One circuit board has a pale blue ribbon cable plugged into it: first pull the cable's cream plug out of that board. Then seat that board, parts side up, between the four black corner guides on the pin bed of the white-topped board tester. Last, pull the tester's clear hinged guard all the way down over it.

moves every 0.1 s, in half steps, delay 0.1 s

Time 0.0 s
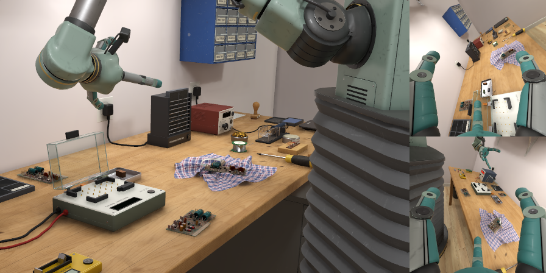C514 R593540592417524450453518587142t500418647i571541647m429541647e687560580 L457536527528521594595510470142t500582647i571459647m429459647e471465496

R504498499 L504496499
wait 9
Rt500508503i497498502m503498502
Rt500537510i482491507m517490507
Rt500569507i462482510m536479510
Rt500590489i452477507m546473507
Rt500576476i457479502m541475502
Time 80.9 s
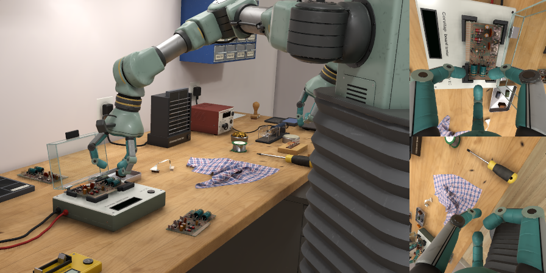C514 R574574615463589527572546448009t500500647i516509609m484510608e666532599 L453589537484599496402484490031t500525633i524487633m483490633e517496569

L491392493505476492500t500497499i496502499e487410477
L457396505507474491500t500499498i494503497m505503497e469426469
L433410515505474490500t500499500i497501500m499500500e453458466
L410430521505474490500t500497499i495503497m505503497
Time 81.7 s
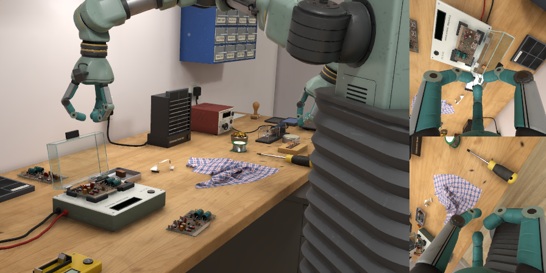C514 R574574615463589527572546448009t500500647i516509609m484510608e666532599 L432564542497600499409497459022t500520632i517490632m484490632e498486556

L448520515503486497500
L475516507502492499500
hold
hold
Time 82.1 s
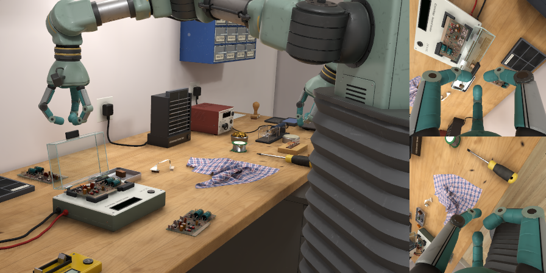C514 R574574615463589527572546448009t500500647i516509609m484510608e666532599 L423567544500600500412500452024t500520632i517490632m483490633e491491552

hold
hold
L504516499
L507532495
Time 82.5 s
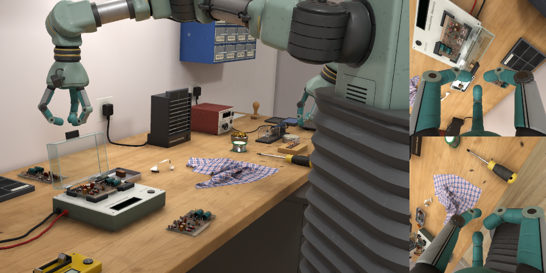C514 R574574615463589527572546448009t500500647i516509609m484510608e666532599 L423567544500600501413500452024t500520632i517490632m483490633e491492552

L519534489503500503500
L533520481505500507500
L551504472507500512500
L563498463511500517500t500504500i504498500m496498500
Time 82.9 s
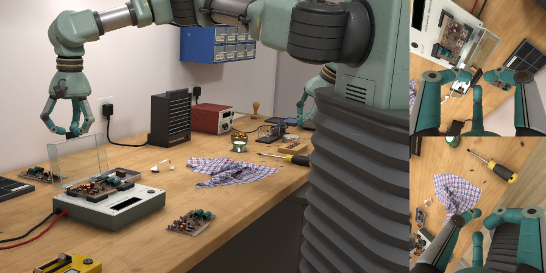C514 R574574615463589527572546448009t500500647i516509609m484510608e666532599 L425573543498600502413499452024t500520632i517490632m483490633e493493554

L570502459515500524500t500506500i505497500m494497500
L569510457517500528500t500503500i503498500m497498500
L566522460518500530500t500509501i508496501m492495500
L561530462516500530500t500503500i503498500m497498500
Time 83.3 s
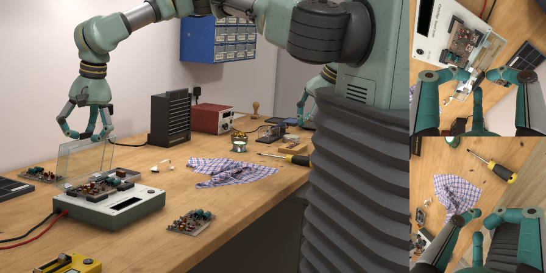C514 R575574615463589527572546448009t500500647i516509609m484510608e666532599 L436574537485598511413492451033t500525632i521488632m479488633e502487559

L554538467514500527500t500508502i509495505m491495504
L544540471514500525500t500508506i508495507m492495507e510534515
L536536476512500521500i507496506m493496506e501540508
L531532480511500519500e501546508
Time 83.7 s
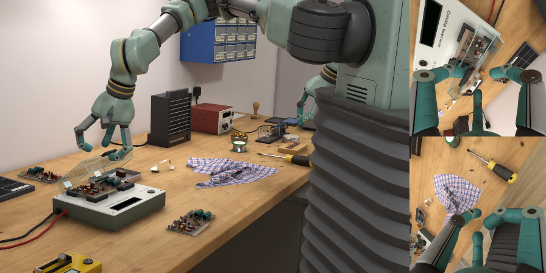C514 R574574615463589527572546448009t500500647i516509609m484510608e666532599 L446581531467592521416481450055t500535637i531482638m469482638e505491562

L524530485509500514500e501546508
L519528489506500511500e500544504
L514526491505500507500
L512524491504500505500
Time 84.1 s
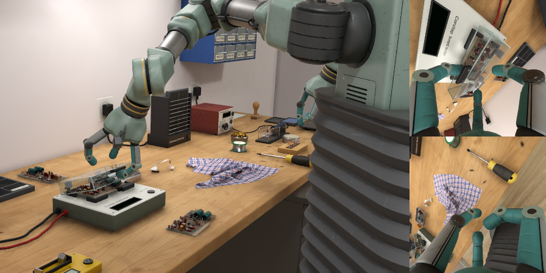C514 R574574615463589527572546448009t500500647i516509609m484510608e666532599 L450587529459588525418476449059t500537639i533481640m467481640e505498563

L509520495503500503500t500501501
L507516495501500504500
L506514498t500501500
L506512498
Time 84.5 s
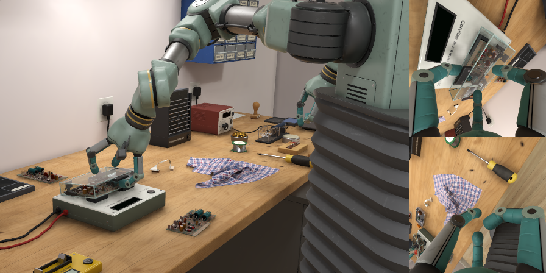C514 R574574615463589527572546448009t500500647i516509609m484510608e666532599 L451591528457586526418475448060t500538640i533481640m467481640e505503563

L504508499
L503506497
L501504497
L502502499
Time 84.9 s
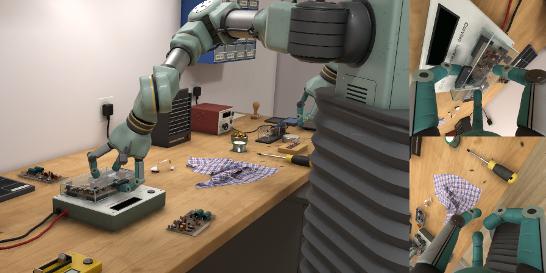C514 R574574615463589527572546448009t500500647i516509609m484510608e666532599 L451593528457586526418475448060t500538639i533481640m467481640e505506564

L502502499
L504502499i500501499
L503502497
L503502497
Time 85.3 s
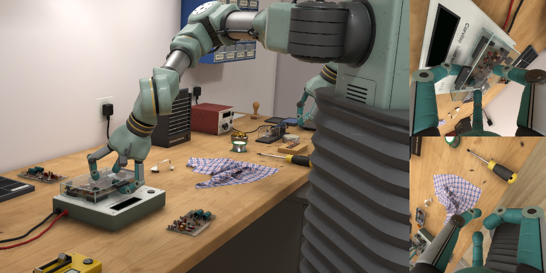C514 R574574615463589527572546448009t500500647i516509609m484510608e666532599 L451594528457586526418475448060t500538639i533481640m467481640e505506564

L501504497i499500500
hold
L504500499
L504498499
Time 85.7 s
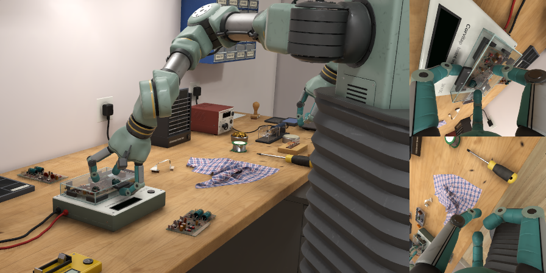C514 R574574615463589527572546448009t500500647i516509609m484510608e666532599 L451596528457586526418475448059t500538639i532481639m467481640e505508564

hold
Li501500500
hold
L503496497
L515496490
L528492483t500503504i503498505m496498504e503498501
L533482479t500512507i511493507m489494507e501486502
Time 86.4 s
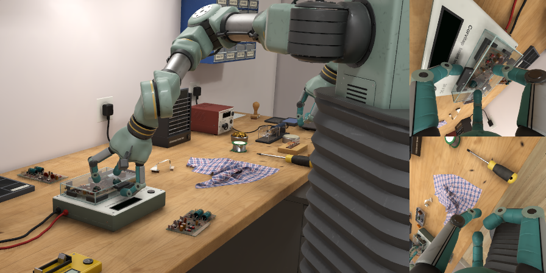C514 R574574615463589527572546448009t500500647i516509609m484510608e666532599 L453595526457586526418475448062t500539640i534481640m466480641e505508564

L529464481t500520506i517490506m483490506e500468500
L520436486499500498500t500524503i521488503m479488503e504440500
L512408493499500496500t500525501i522487501m478487501e509408496
L499388503496500491500t500524500i521488500m479488500e523376498
